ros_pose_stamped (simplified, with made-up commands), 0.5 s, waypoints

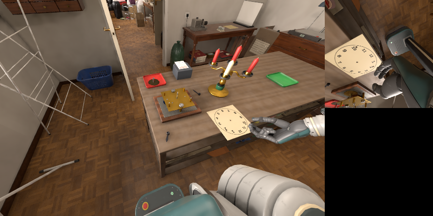R 220 -483 959, 85 45 -28, -37 13 -92, 18, tips 15 31 124, 24 63 125, 6 64 125, -10 40 66, -21 39 59. Base. Head -20 50. Camera 121 -31 1357, 60 -22 -77, -34 -94 0
pose: {position: {x: 0.2198, y: -0.4833, z: 0.9585}, orientation: {x: -0.619, y: 0.506, z: -0.230, w: 0.555}}
gripper: {position: 0.0181}
thumb: {thumb_x: 0.0148, thumb_y: 0.0305, thumb_z: 0.1241}
index: {index_x: 0.0240, index_y: 0.0634, index_z: 0.1254}
middle: {middle_x: 0.0061, middle_y: 0.0637, middle_z: 0.1254}
ring: {ring_x: -0.0098, ring_y: 0.0401, ring_z: 0.0660}
little: {little_x: -0.0215, little_y: 0.0392, little_z: 0.0593}
base: {forward: 0.0000, left: 0.0000, turn_left: 0.000}
head: {pan: -0.348, tilt: 0.874}

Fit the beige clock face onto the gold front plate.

pose: {position: {x: 0.1824, y: -0.5781, z: 0.9303}, orientation: {x: -0.629, y: 0.348, z: -0.269, w: 0.641}}
thumb: {thumb_x: 0.0148, thumb_y: 0.0303, thumb_z: 0.1241}
index: {index_x: 0.0241, index_y: 0.0636, index_z: 0.1255}
middle: {middle_x: 0.0060, middle_y: 0.0633, middle_z: 0.1248}
ring: {ring_x: -0.0098, ring_y: 0.0401, ring_z: 0.0667}
little: {little_x: -0.0211, little_y: 0.0385, little_z: 0.0593}
